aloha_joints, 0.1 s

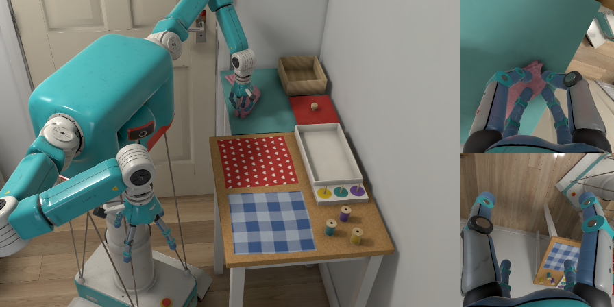R joints 68 89 -38 115 110 -108 -43, 363 -385 330, 0 0 -100, 0 100 0, 126, tips 0 -73 123, 72 0 123, 0 72 123, -72 0 123. L joints 31 111 -73 128 -99 44 -55, 229 503 41, -1 0 -100, 6 -100 0, 22, tips 0 18 123, 18 0 123, 0 -18 124, -17 0 123. Torso joints 453. Base. Camera 838 -1020 1282, -29 68 -67, 91 41 3
[0.535, 1.945, -1.271, 2.230, -1.725, 0.773, -0.966, 0.17, 0.000, 0.018, 0.123, 0.018, 0.000, 0.123, 0.000, -0.018, 0.124, -0.017, 0.000, 0.123, 1.182, 1.559, -0.656, 1.999, 1.918, -1.888, -0.754, 1.00, 0.000, -0.073, 0.123, 0.072, 0.000, 0.123, 0.000, 0.072, 0.123, -0.072, 0.000, 0.123, 0.453, 0.000, 0.000, 0.000]

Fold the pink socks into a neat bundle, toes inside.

[0.546, 1.982, -1.257, 2.246, -1.679, 0.784, -0.998, 0.18, 0.000, 0.018, 0.123, 0.019, 0.000, 0.123, 0.000, -0.018, 0.124, -0.017, 0.000, 0.123, 1.182, 1.559, -0.656, 1.999, 1.918, -1.888, -0.754, 1.00, 0.000, -0.073, 0.123, 0.072, 0.000, 0.123, 0.000, 0.072, 0.123, -0.072, 0.000, 0.123, 0.453, 0.000, 0.000, 0.000]
